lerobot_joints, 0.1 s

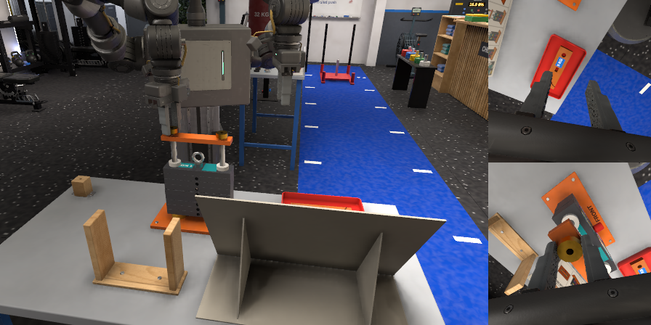R joints 129 13 -117 104 -64 32 -48, 497 -113 280, 0 0 -100, -74 68 0, 29. L joints 140 15 -128 96 -63 45 -111, 523 172 354, 0 0 -100, -99 11 0, 43. Torso joints 775. Base. Camera 1349 -108 591, -88 19 -44, 21 98 1
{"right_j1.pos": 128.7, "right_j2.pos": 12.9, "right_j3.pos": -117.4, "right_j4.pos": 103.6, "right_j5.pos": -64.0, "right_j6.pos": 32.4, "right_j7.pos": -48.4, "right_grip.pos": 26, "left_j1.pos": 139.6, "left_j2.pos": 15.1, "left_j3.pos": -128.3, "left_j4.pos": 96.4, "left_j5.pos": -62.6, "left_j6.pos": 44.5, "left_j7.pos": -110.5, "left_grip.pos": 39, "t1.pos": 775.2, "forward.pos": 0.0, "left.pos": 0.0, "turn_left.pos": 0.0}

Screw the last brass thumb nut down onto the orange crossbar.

{"right_j1.pos": 126.7, "right_j2.pos": 13.6, "right_j3.pos": -114.4, "right_j4.pos": 102.7, "right_j5.pos": -67.8, "right_j6.pos": 31.6, "right_j7.pos": -17.1, "right_grip.pos": 19, "left_j1.pos": 139.5, "left_j2.pos": 14.9, "left_j3.pos": -128.4, "left_j4.pos": 96.1, "left_j5.pos": -62.6, "left_j6.pos": 44.7, "left_j7.pos": -110.7, "left_grip.pos": 39, "t1.pos": 774.8, "forward.pos": 0.2, "left.pos": 0.0, "turn_left.pos": 0.0}
